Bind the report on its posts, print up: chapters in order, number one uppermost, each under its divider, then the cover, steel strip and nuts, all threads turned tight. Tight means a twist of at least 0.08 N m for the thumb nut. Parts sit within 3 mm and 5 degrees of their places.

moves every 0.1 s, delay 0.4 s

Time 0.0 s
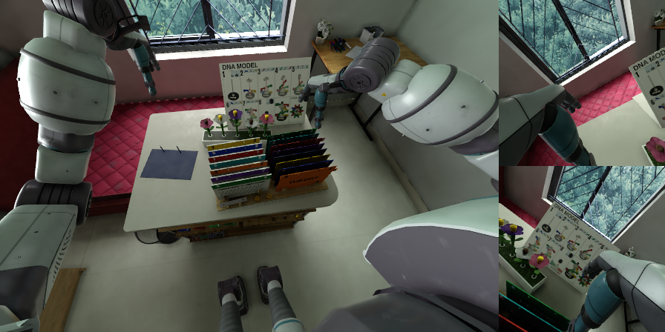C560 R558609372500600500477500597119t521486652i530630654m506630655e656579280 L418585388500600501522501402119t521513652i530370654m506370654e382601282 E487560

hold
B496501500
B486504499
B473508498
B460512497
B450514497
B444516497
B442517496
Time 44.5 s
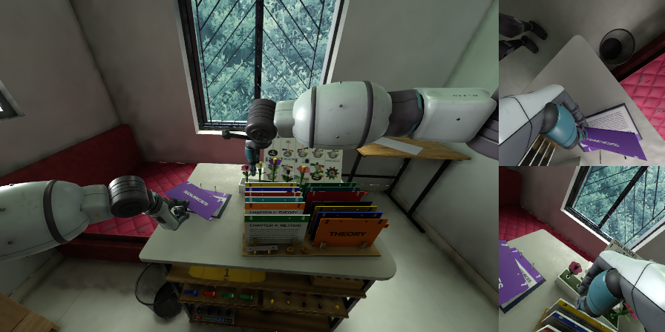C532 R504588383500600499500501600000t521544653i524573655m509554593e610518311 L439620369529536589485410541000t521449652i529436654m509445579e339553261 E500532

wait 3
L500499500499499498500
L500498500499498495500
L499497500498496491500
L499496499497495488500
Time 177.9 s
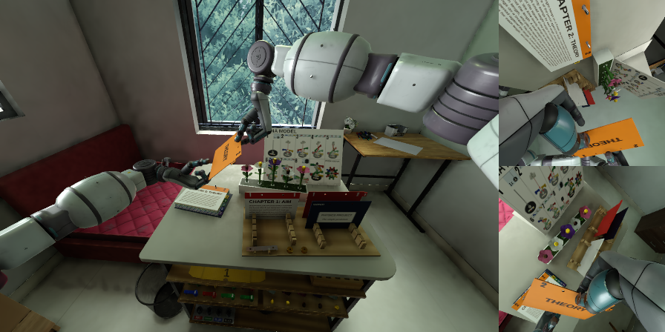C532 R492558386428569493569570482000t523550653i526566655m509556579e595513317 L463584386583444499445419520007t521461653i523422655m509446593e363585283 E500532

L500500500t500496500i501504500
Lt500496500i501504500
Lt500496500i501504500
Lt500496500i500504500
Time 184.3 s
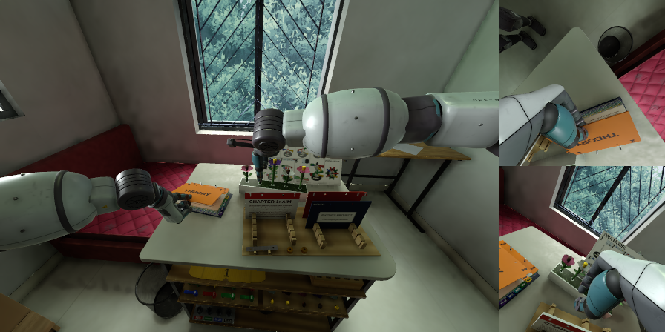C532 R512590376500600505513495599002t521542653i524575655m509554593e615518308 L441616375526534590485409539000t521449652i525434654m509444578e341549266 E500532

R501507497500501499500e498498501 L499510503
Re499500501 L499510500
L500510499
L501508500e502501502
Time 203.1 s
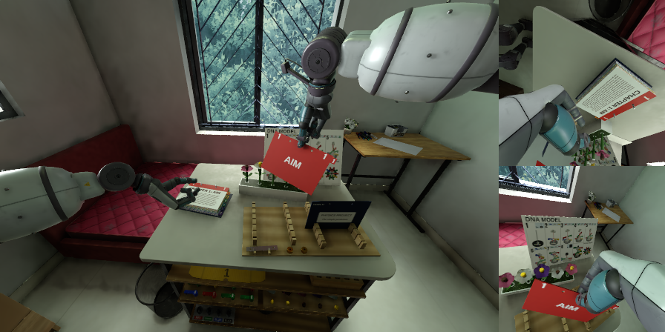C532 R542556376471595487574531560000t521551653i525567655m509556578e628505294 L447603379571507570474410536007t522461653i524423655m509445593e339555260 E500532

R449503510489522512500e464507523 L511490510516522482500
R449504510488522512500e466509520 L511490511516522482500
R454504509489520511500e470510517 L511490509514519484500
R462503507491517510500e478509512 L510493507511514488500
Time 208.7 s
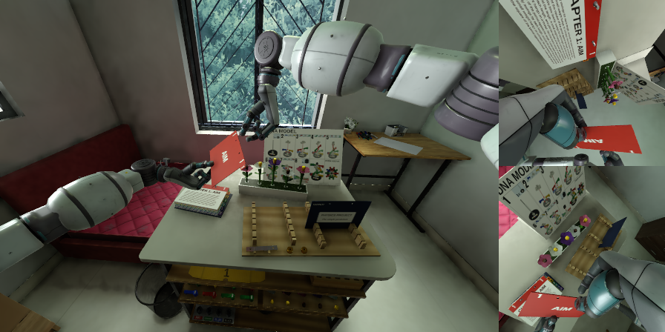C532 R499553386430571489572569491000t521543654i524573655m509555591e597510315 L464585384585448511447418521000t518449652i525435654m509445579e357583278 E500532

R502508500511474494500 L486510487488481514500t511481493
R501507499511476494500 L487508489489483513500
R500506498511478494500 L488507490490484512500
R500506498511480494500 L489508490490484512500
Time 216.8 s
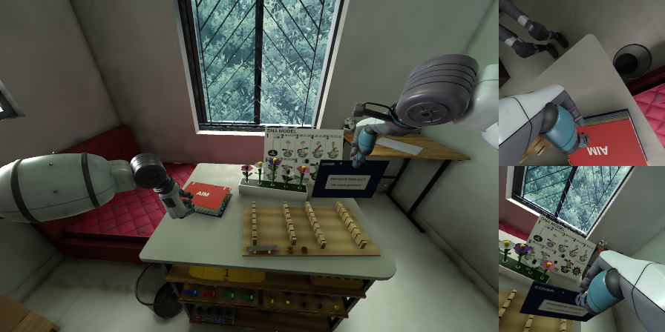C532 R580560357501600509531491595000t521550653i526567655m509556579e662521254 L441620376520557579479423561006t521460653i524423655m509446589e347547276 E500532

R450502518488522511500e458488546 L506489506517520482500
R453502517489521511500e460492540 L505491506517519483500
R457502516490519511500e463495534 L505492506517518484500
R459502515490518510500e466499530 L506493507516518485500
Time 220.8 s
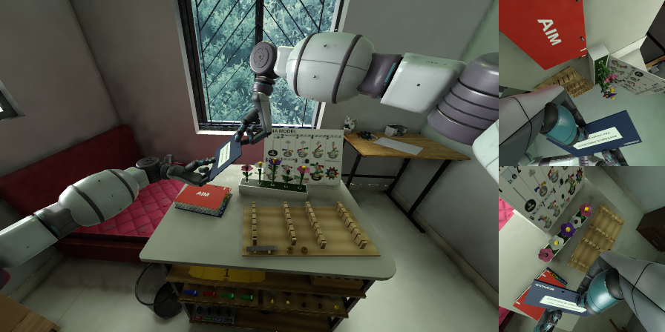C532 R492558386426567494567572481000t522550653i526567655m509556579e596513317 L466582386582443499444419517000t521451654i524431656m509446593e363585284 E500532

Rt501504499i500496499 Lt502480492i502521492m500500496
Rt500499500i500501500 Li502521491m500500496
Lm500500496
Ri500501500
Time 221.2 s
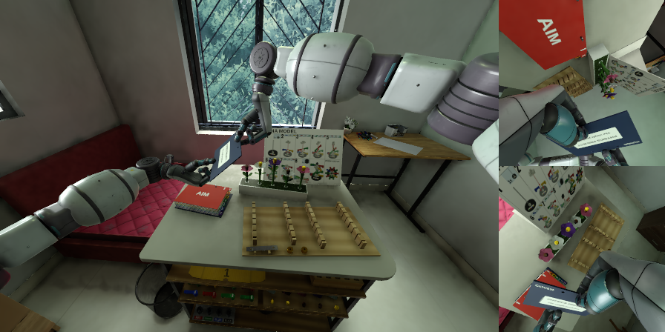C532 R492559386426567494567572481000t522550653i526567655m509556579e596513317 L466582386582443499444419517000t522449653i526432655m509446589e363585284 E500532

Rt501500500i500501500 Lm500500496
Rt501497500i500503500
Ri500503499
Lt503480492m500498498
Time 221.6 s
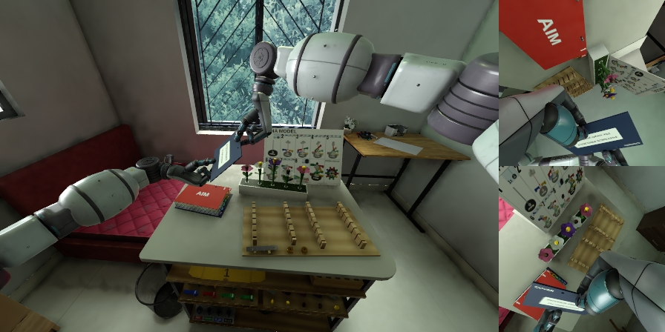C532 R492558386426567494567572482000t522548653i526568655m509556579e596513317 L466582386582443499444419517000t522448653i527432655m509446584e363585284 E500532

Ri500501500
R501499500
R504496500
R508493501t499499500i499500500m500499506 L500500500500499501500
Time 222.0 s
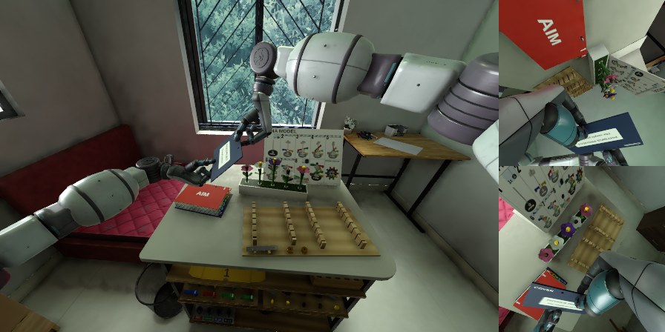C532 R492558386426567494567572481000t522545653i526571654m509556579e596513316 L466582386582443499444419517000t522448653i527432655m509446580e363585284 E500532

R513489501501498500500 L497501498499496502500
R516488501502494500500m500499505 L494503495496493504500
R514491501503487499500m500500505 L489507490492488508500e472482474
R510497502505480498500t500499500m500500506 L485509487490483511500
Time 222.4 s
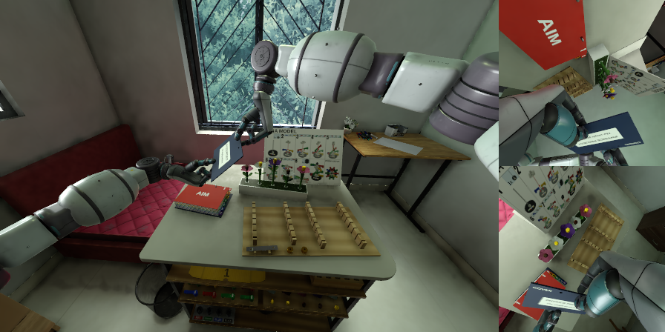C532 R494557386426567494567572482000t522545653i525572655m509555580e597512316 L466582386582443500444419516000t522448653i527432655m509444578e363585283 E500532

R504503501507474498500m500500506 L482510486488481513500
R502508501508471498500i499501500e497503502 L482511485487480514500
R501510501508470498500e497501501 L483511486486479515500
R502509501509470498500m500500501e497501502 L484510486487479515500
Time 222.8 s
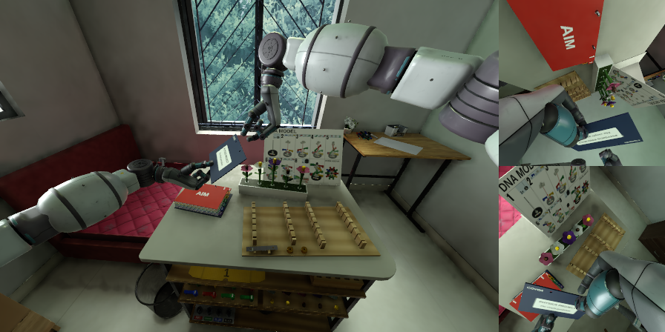C532 R499553386428568485569572494000t522544653i525572655m509554587e599511315 L463585384586451515449415516000t522448653i527432655m509444578e356581277 E500532

R501507500509473497500 L486509487488481513500
R500506500509477496500 L488508488489483511500
R500506500511479496500 L489508490489484511500
R500505499513481495500 L489508491489484511500t504480492
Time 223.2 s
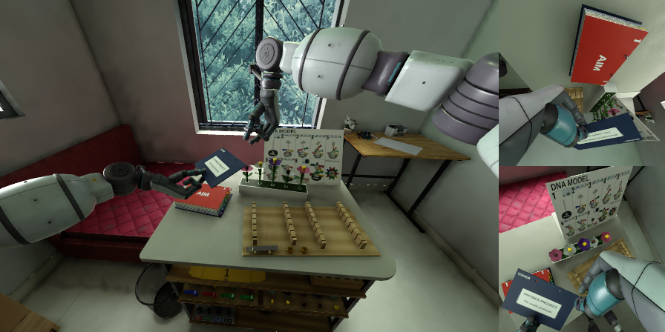C532 R501557386441573464565569533000t522543653i524573655m509554592e598512316 L456591380583476550462409519000t522449653i527432655m509444578e342567262 E500532

R500504498514483494500 L490508491489484511500
R500504497515482493500e508492494 L490508490489484511500
R500505496517480493500e512491492 L488509490488482512500
R500506496519479492500 L488512491488481513500
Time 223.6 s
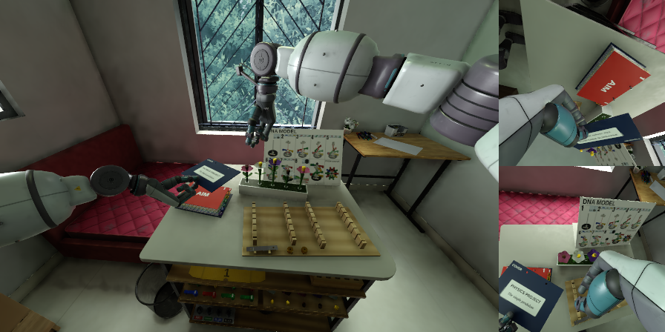C532 R502560386460582458551558564000t522543653i524573655m509554592e598513316 L450596376570498572472407525000t522449653i527432655m509444578e337553256 E500532

R500506496520478492500 L490514492489482512500
R501510496519478492500 L492520494491486510500
R501514496517480493500 L495526497494491506500
R500522497513485495500e514507494 L497529499496495503500e506506510
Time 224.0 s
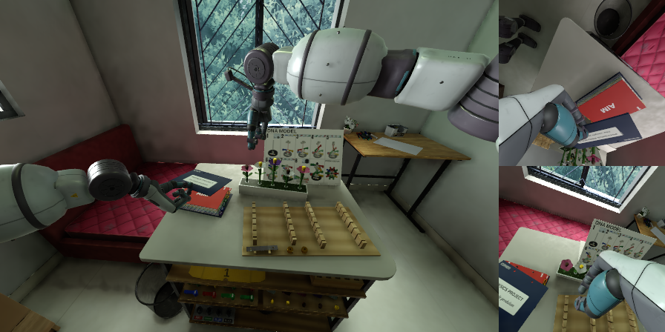C532 R503563385480594471534534588000t522543653i524573655m509554592e601510314 L444600372548521585480408533000t522449653i527432655m509444578e337546256 E500532

R500533498508491497500e510512498 L499528499e504505507
R500539499504495499500e505517502 L500522500
R500542500e503521504 L500515500t505479492
R500534500e502516503 L500506500
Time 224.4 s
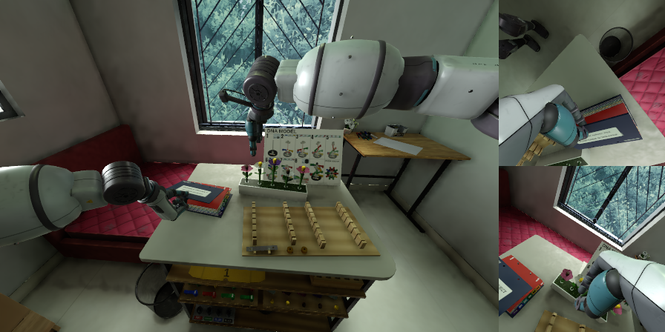C532 R504568384498600494506506600000t522543653i524573655m509554592e608510310 L439610370529535589485410540000t522449653i527432655m509444578e339547261 E500532

R501523499 L499502500
R500510500
R500504500
hold
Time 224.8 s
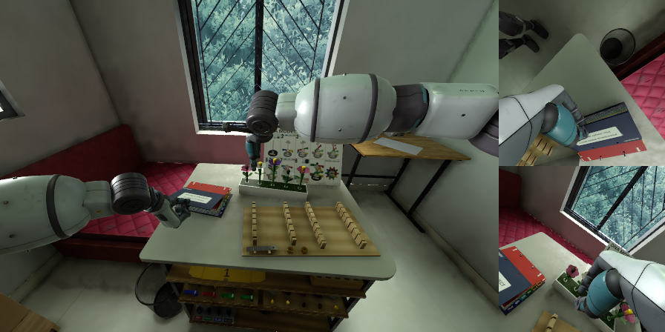C532 R504585384500600500500500600000t522543653i524573655m509554592e611517310 L440619369528536589485410541000t523449653i527432655m509444578e340549263 E500532

hold
hold
hold
hold
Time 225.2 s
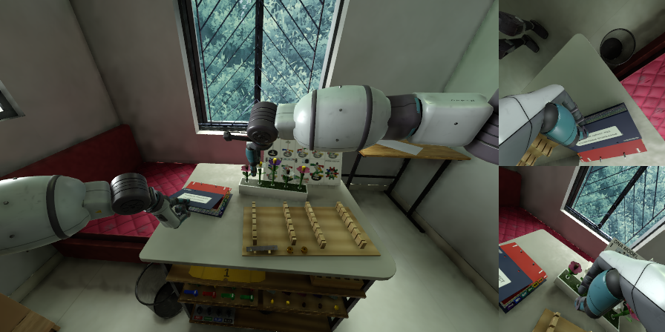C532 R504589384500600500500500600000t522543653i524573655m509554592e611520311 L439619370528536589485410541000t523449653i527432654m509444578e340549263 E500532

hold
R501502495 L502496504501500500500
R502505490 L503491509502500500500
R503510483 L505489516503500499500
R504513477e510503495 L506490521503500499500
R505516472e511502494 L507495522
R505516471 L506501521501500500500
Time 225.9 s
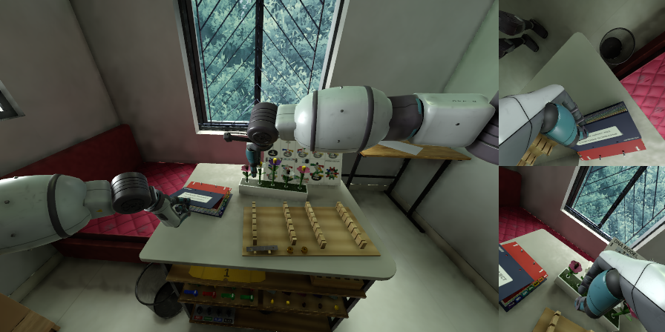C532 R505590383500600500500500600000t522543653i524573655m509554592e612520311 L440617371528535589485410540000t523449653i527432655m509444578e340549264 E500532

R505517471 L504507514
R505517471500499499500 L502509507
R505516470e509505495 L500509502
R505515470e510506495 L500509500
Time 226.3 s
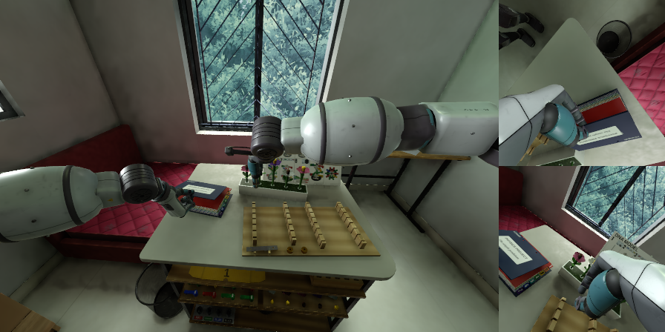C532 R506596372499600500500500600000t522543653i524573655m509554592e615522309 L442615380529532590484409538000t523449653i527432654m509444578e343549269 E500532

R505516470e508507496 L500510500
R505516471e508506497 L501509500
R505517471e508508497 L500507500t506479492i501520492e501501501
R505517470e507510496 L500504500e501497502
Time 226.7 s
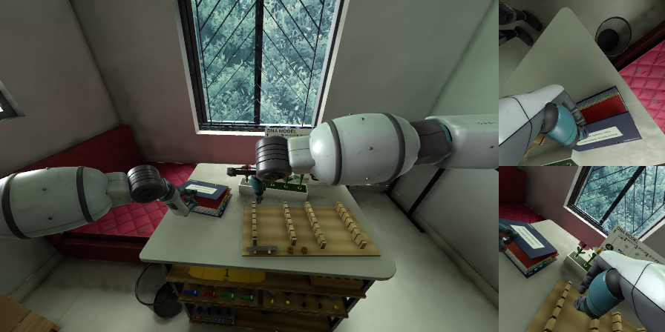C532 R509603359500600501499499600000t522543653i524573655m509554592e620525307 L443618383529532590484409537000t523449653i527432654m509444578e345550272 E500532

R505516471e507509496 Le501497502
R506517472e507509497
R505514476e504508498
R503511481499499500500e503507498
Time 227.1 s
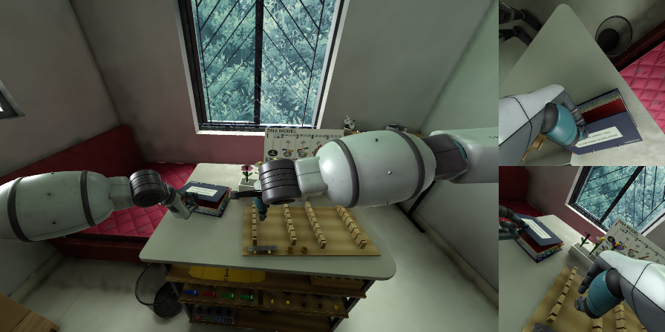C532 R511610346500600501499499600000t522543653i524573655m509554592e624529305 L443622383529532590484409537000t522449653i525432655m509444578e346552273 E500532

R501507488
R501503494
hold
hold
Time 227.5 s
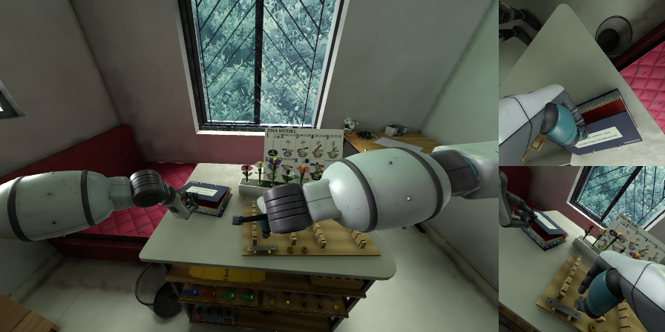C532 R513616334500600500499500600000t522543653i524573655m509554592e626532303 L443621383528532590484409537000t522449653i525432655m509444578e346551273 E500532

hold
hold
hold
Rt500498501i500503501
Rt499487503i498517503
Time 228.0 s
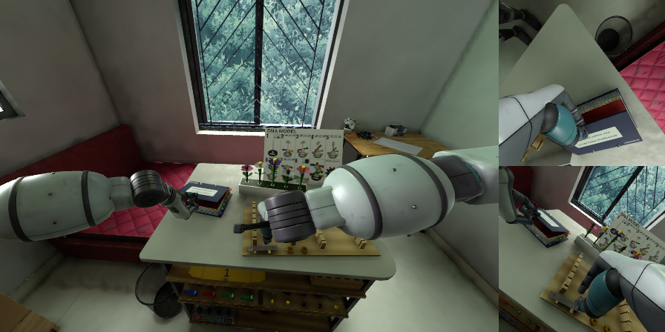C532 R513618332500600500498500600000t522543653i524573655m509554592e627534303 L443622383528532590484409537000t522449653i525432655m509444578e346551273 E500532

Rt499467503i497536502
Rt500456500i498546498
Rt501458496i500537495
hold
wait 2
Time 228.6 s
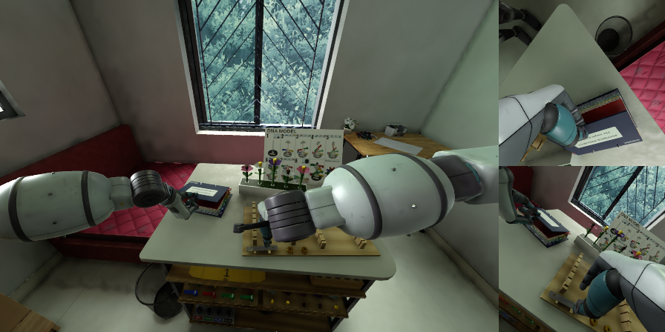C532 R513618332500600500498500600025t521528656i522593658m509554592e627534303 L443622383528532590484409537000t522449653i525432655m509444578e346551273 E500532

hold
Rt500507501i500497501
Rt500511502i500493502
Rt500513501i500490502
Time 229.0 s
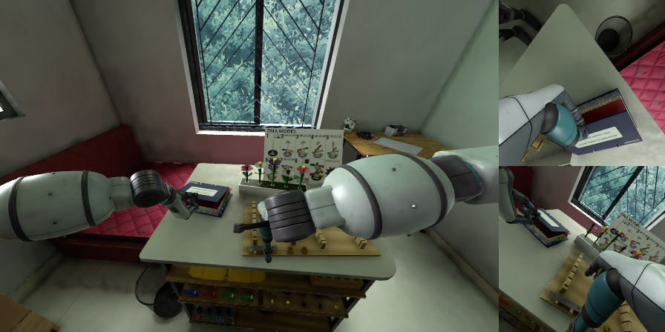C532 R513618332500600500498500600083t522488652i522629653m509554592e627534303 L443622383528532590484409537000t522449653i525432655m509444578e346551273 E500532

Rt500511500i500490500
Rt499510500i499491500
Rt499510500i499491500
Rt500509498i500490500
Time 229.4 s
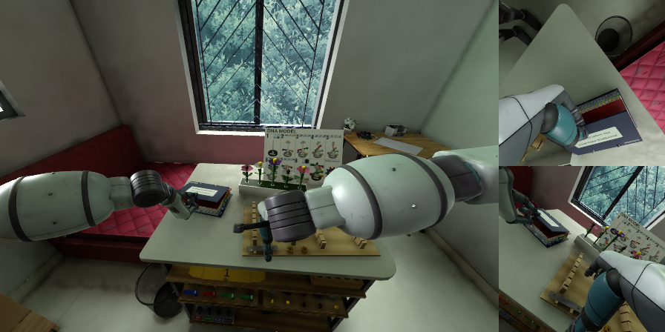C532 R513618332500600500498500600073t522495653i522624655m509554592e627534303 L443622383528532590484409537000t522449653i525432655m509444578e346551273 E500532

Rt501510492i500490496
Rt502511484i501490491
Rt503509483i502491487
Rt502506488i503492485
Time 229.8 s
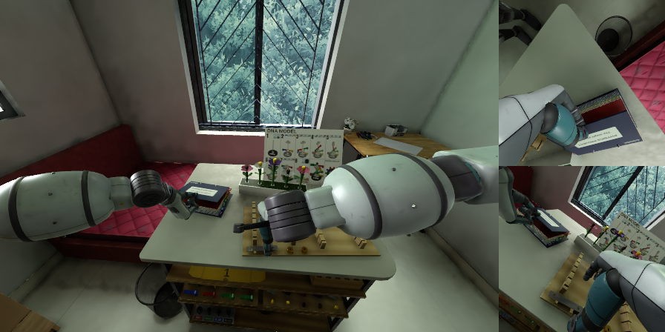C532 R513618332500600500498500600056t521507653i521612655m509554592e627534303 L443622383528532590484409537000t522449653i525432655m509444578e346551273 E500532

Rt500507495i502492490
Rt500509498i502491495
Rt500509500i501490499
Ri501494500
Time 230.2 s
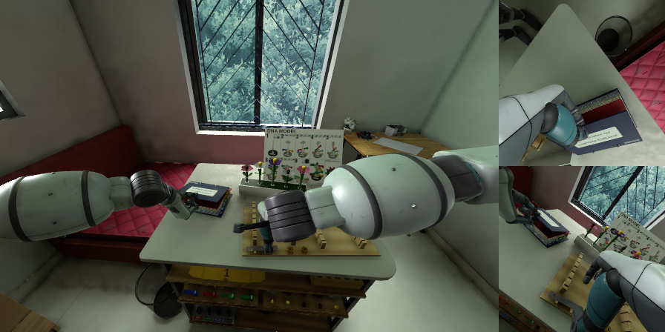C532 R513618332500600500498500600032t524523636i523596643m509554592e627534303 L443622383528532590484409537000t522449653i525432655m509444578e346551273 E500532

Rt500501500i500495500
Ri500497500
Rt500500499
Rt500503500
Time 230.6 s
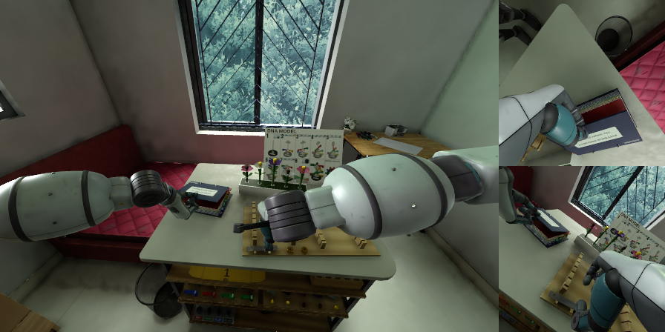C532 R513618332500600500498500600018t524532633i525585635m509554592e627534303 L443622383528532590484409537000t522449653i525432655m509444578e346551273 E500532

Rt500501499i500498499
Rt500501500i500500499
Ri500499500
Rt500503499i500497499m500500498 Lt503489496i502510496
